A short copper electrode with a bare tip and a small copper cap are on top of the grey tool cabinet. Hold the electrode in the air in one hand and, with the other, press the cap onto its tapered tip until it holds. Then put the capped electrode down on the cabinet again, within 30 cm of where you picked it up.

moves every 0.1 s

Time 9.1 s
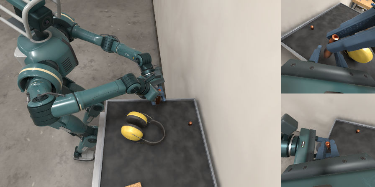C552 R525679393559571540556500417015e426636337 L526696389535558426410499456044e458684483

L500500501500500500460
L500500500500500500460
L500500500500500500465
hold
hold
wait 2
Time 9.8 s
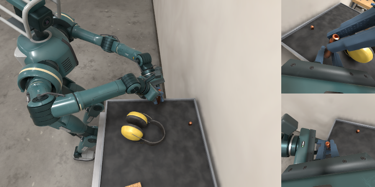C552 R525679393559571540556500417015e426636337 L526696389535558426410499457024e458684483

R500500500500500500517
hold
hold
hold
hold
hold
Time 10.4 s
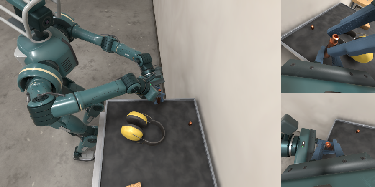C552 R525679393559570540556500417032e426636337 L526697389535558426410499456024e458684483

R497495497500501500514
R492486492500502500500
R494481481501504499500
R502483467501506498500
R516495460501508498500e497509493
